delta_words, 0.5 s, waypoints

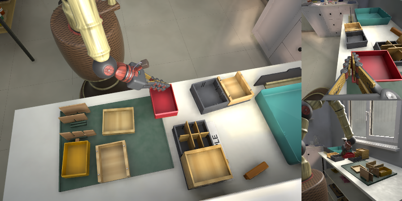R 49 721 457, 75 65 13, 17 0 -99, 2. Camera 853, -1 88 47, 100 1 0

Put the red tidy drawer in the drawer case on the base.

R right 182 up 5 away 64 tipnear 1 ccw 4 tipright 1 close 2
